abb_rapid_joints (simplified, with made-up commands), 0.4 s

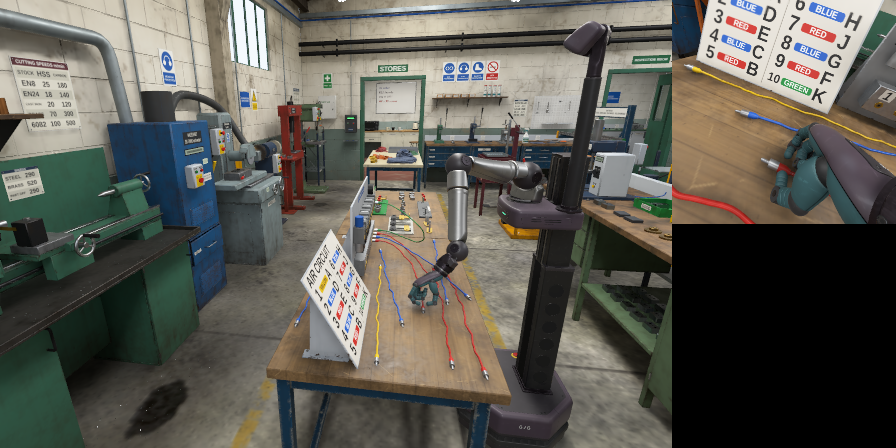R joints -27 79 33 81 52 -39 -30, 494 458 14, 0 34 -94, 100 -1 0, 9, tips 17 30 106, 18 65 107, 6 43 74, -10 40 65, -21 39 59. Torso joints 881. Base. Camera 596 1656 709, 17 -94 -31, -99 -17 -2
MoveAbsJ [-27.0,79.5,32.8,80.7,51.9,-39.2,-29.7], v10, fine, tool0;
g_MoveTo 8.9;
Set_thumb [17.5,30.0,106.0];
Set_index [17.6,64.6,107.3];
Set_middle [6.4,43.1,73.9];
Set_ring [-10.1,40.4,65.5];
Set_little [-21.1,38.7,59.1];
Set_torso [880.8];
Set_base [0.0,0.0,0.0];

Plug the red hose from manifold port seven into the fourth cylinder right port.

MoveAbsJ [-28.0,82.2,32.3,78.2,50.6,-39.2,-28.6], v50, fine, tool0;
g_MoveTo 9.4;
Set_thumb [17.8,29.0,106.3];
Set_index [18.0,64.7,107.7];
Set_middle [6.4,43.3,74.0];
Set_ring [-9.7,40.4,66.0];
Set_little [-21.5,38.8,60.0];
Set_base [0.1,0.1,0.0];
